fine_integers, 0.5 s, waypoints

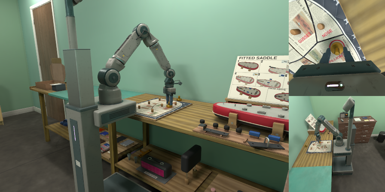R 475 -177 51, 0 0 -100, -47 -88 0, 42. Base. Camera -701 -966 421, 73 65 -22, 66 -75 -3
47520,-17745,5146,30464,-7545,20,4211,0,0,0

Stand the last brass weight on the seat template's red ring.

47861,-17657,7428,30436,-7691,18,4203,1,0,0
